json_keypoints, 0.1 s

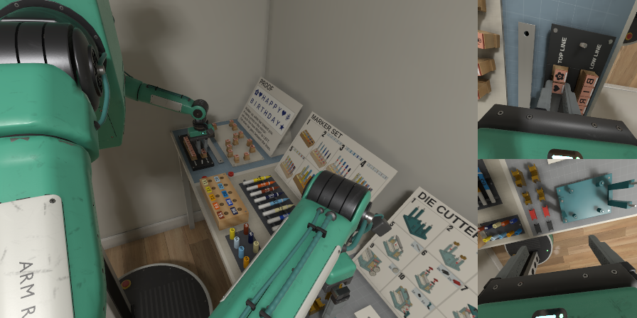R 405 -424 267, 0 0 -100, 0 -100 0, 110. L 386 407 29, -1 -1 -100, -100 -5 1, 19. Base. Camera 187 -626 740, 28 76 -59, 94 -34 1
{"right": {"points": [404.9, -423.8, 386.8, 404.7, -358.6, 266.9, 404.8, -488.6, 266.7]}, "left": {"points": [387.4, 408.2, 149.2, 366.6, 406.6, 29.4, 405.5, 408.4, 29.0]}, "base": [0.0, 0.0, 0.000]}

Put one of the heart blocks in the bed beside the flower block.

{"right": {"points": [404.7, -423.7, 386.9, 404.7, -358.5, 267.0, 404.7, -488.5, 266.8]}, "left": {"points": [388.6, 405.9, 149.0, 377.3, 404.7, 29.1, 397.3, 405.7, 28.9]}}
